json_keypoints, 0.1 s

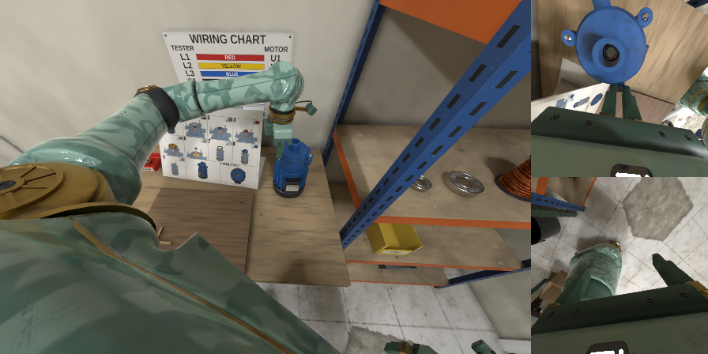R 258 -288 -13, 0 -1 -100, -12 -99 1, 110. L 486 259 213, 0 0 -100, -76 -65 0, 11. Base. Head 36 50. Camera 120 45 594, 52 38 -77, 59 -81 0
{"right": {"points": [258.3, -287.2, 107.0, 265.7, -223.6, -13.5, 250.3, -352.7, -12.4]}, "left": {"points": [486.3, 259.6, 332.7, 473.7, 249.2, 212.7, 497.6, 269.6, 212.6]}, "base": [0.0, 0.0, 0.000], "head": [0.630, 0.873]}

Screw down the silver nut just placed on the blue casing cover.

{"right": {"points": [258.1, -287.0, 107.1, 265.5, -223.4, -13.4, 250.1, -352.5, -12.3]}, "left": {"points": [485.9, 259.3, 333.0, 472.1, 241.4, 213.1, 498.7, 276.7, 212.9]}, "base": [0.1, 0.1, 0.000]}
